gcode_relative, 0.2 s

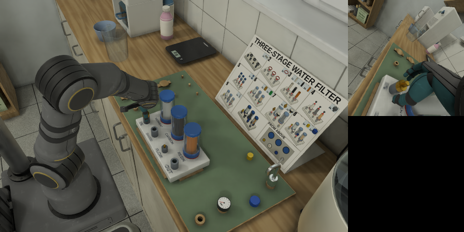R 369 192 89, 0 0 -100, 34 94 0, 51, tips 13 8 104, 18 71 105, 3 71 105. Base. Camera 133 -491 822, 32 61 -72, 89 -46 -1

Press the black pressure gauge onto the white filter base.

G91 G1 X0.0 Y0.0 Z0.0 A0.0 B0.0 C0.0 S52.9
